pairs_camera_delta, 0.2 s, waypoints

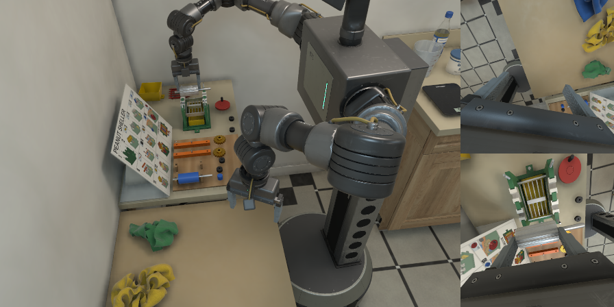R -179 -288 1514, 5 71 70, 99 -11 3, 80. L 63 146 910, 5 71 70, -92 -25 32, 110. Base. Camera 1059, -6 -71 -70

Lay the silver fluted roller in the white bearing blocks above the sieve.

R: position x=+1 y=-38 z=+46 rotation rx=+0.2 ry=+0.0 rz=+0.0 grip=-10 | L: position x=+0 y=+0 z=+0 | base forward=+0 left=+0 turn_left=+0.0
